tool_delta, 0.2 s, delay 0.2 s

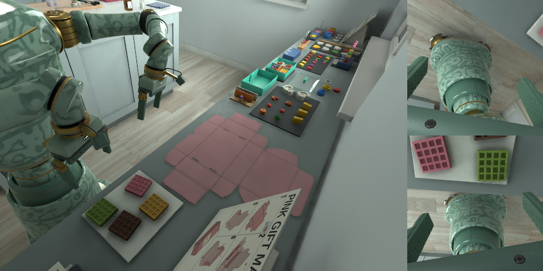R -247 442 349, 1 100 1, -33 2 -95, 110. L -153 459 619, -18 96 -20, -25 -24 -94, 110. Base. Camera 1389, 5 67 74, 100 -8 0

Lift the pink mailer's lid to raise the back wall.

R500500500 L505528497523509504500
